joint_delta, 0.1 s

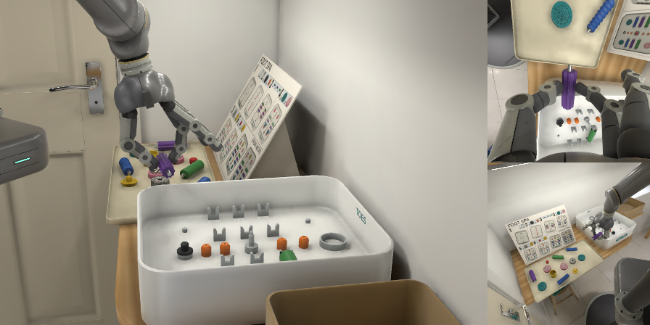R joints -40 2 3 136 -4 34 -22, 346 285 150, 12 18 -98, 59 77 22, 19, tips 0 -22 176, 30 98 175, 0 21 178, -30 107 171. Torso joints 758. Base. Camera 1129 -534 539, -55 77 -34, 81 58 0

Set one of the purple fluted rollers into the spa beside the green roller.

R554529471462535495405486t500509497i500499501m500486495r500495503 B500500500
